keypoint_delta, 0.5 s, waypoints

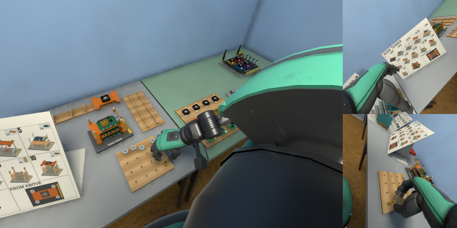R -7 525 273, -7 100 2, -99 -7 11, 23, tips 14 27 124, 24 66 125, 6 66 125, -10 40 66, -21 40 59. L -522 282 -92, 0 100 0, 30 0 -95, 96, tips 15 12 123, 21 -106 124, 4 -106 125, -13 -107 122, -28 -104 102. Base. Head -46 46. Camera 595, 2 74 67, 100 -3 0

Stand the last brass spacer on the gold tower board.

R506514498496500501504500499i500500500m500499500r500501499l500500500 L500500500 B500500500 E501500
